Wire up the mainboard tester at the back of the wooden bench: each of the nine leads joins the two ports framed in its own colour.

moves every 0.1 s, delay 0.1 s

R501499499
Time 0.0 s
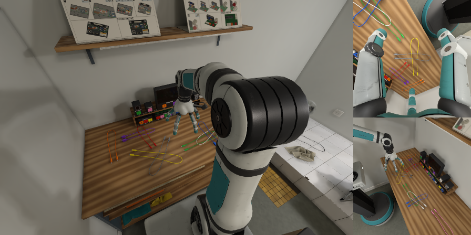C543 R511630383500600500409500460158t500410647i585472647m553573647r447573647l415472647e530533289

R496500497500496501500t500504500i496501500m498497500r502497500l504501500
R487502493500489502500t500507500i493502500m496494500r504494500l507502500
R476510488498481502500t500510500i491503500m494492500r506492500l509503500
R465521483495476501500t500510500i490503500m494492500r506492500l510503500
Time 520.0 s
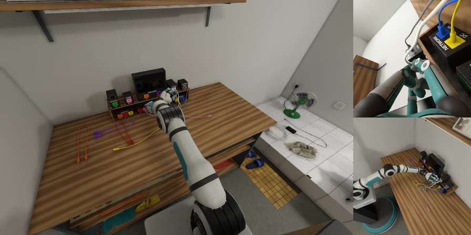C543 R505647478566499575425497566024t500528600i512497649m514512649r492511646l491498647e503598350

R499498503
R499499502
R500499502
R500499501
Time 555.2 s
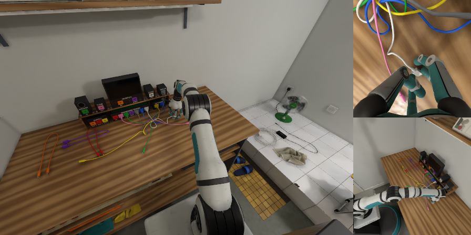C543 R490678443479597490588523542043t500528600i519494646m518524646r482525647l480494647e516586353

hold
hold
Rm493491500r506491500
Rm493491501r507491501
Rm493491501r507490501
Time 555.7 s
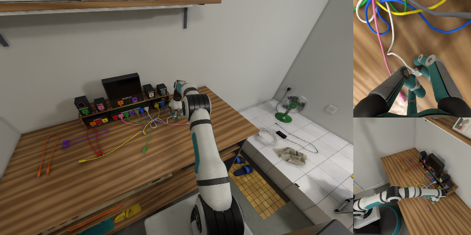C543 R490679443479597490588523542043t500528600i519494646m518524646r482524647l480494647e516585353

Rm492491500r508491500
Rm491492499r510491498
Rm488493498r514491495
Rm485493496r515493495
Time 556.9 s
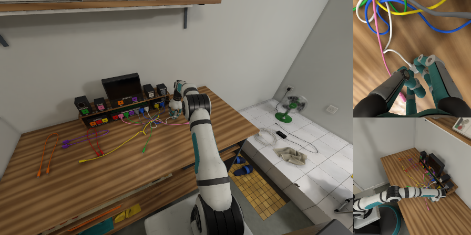C543 R490679443479597490588523542028t500528600i519494647m514512651r485512651l481494647e516585353

Rm505510500r496510499
Rm501503498r500503498
Rm499500497r501500497
hold
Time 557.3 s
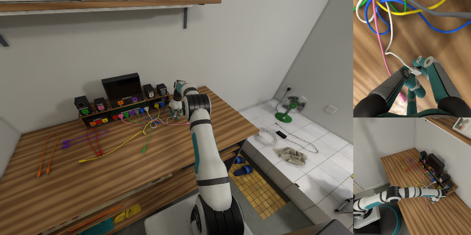C543 R490679443479597490588523542044t500528600i515495646m519524650r481525649l484495647e516585353

Rr501499498
Rr501500499
Rm500500499
hold
hold
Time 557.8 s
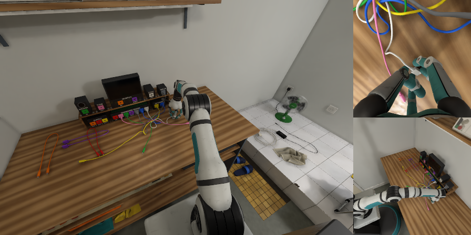C543 R490679443479597490588523542040t500528600i515495646m517522647r483523647l484495647e516585353

Rm500501500
hold
hold
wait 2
R499500499503500496500
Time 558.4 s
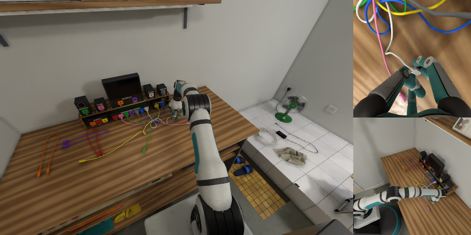C543 R490679443479597490588523542040t500528600i515495646m517523647r483523647l484495647e516585353

R497501498505500492500
R496500497504500491500
R498500498503500493500
R500500499502500496500
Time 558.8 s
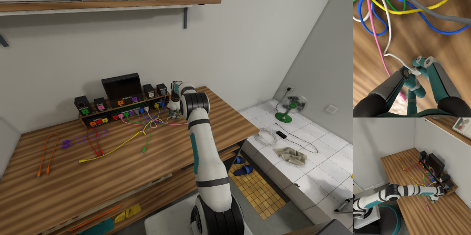C543 R489679443487599494589515543040t500528600i515495646m517523647r483523647l484495647e514583351

hold
hold
R500499499
Rm494491500r506492500
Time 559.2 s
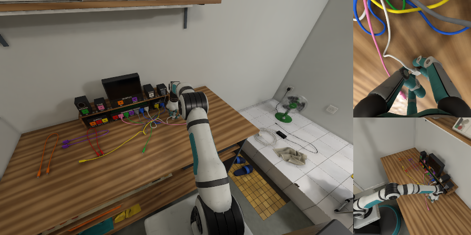C543 R489679442492600496590509544040t500528600i515495646m517523647r483523647l484495647e513582351

Rm493491500r507491500
Rm493491500r507491500
Rm491492499r508491499
Rm489493499r510493499
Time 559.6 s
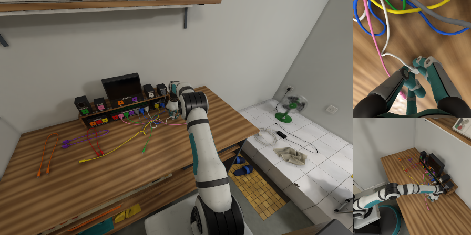C543 R489679442492600496590509544032t500528600i515495646m515516648r485517648l484495647e513582351

Rm487495499r513495499
Rm483495496r517495496
Rm482495494r519495494
Rm482495494r519495494
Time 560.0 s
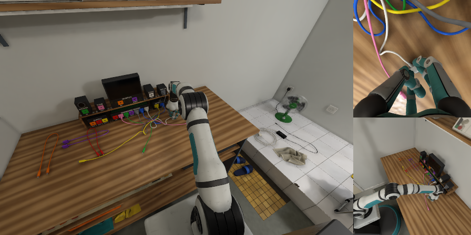C543 R489679442492600496590509544028t500528600i515495646m513513651r486513651l484495647e513582351

hold
hold
hold
Ri492503500l508503500
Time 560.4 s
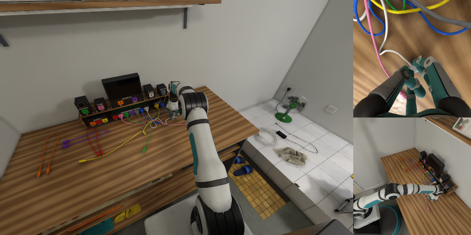C543 R489679442492600496590509544026t500528600i515495646m514512651r486512651l484495647e513582351

hold
hold
Ri490504497l511503497
Ri496501499r516497495l505501499
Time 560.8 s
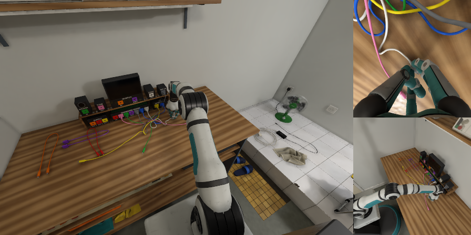C543 R489679443492600496590509544024t500528600i509497647m512511651r488511651l490497647e513582351

Ri499500500l506502498
hold
hold
hold
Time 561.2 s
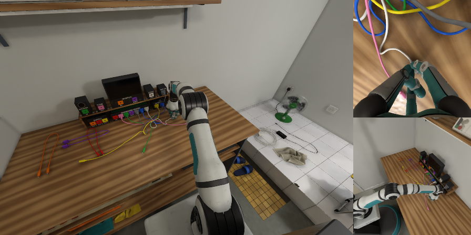C543 R489679443492600496590509544024t500528600i507498647m513512651r489510651l493497647e513582351

hold
Ri511496501m506511500r494510501l489497501
Rm505511500r495511501
Rm504512500r496512500l489497501
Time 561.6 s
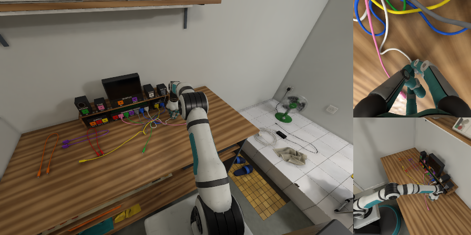C543 R489679443492600496590509544027t500528600i511496647m513514651r488513651l490496647e513582351

Ri504499499m505511499r495511499l492498500
Rm504510499r497503499l498499500
Rm502502500r499499500l501500500
Rm499497500r500497500
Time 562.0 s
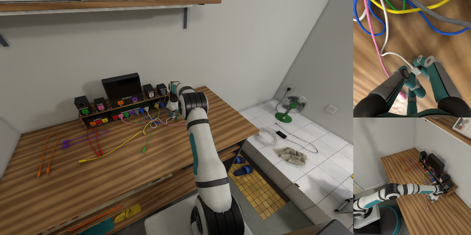C543 R489680442492600496590509544042t500528600i517494647m518525650r483523650l481494648e513582351

Rm498495498r501499498l502501499
Rm498496498
Rl500500499
Rm499500499r500501499
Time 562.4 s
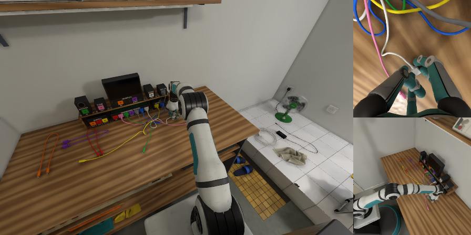C543 R489679442492600496590509544039t500528600i517494646m517522648r484521649l484495647e513582351

Rr500502499
R500499499501500499500r500502498l499500500
R499500498503500495500m500501499
R498501497505500490500
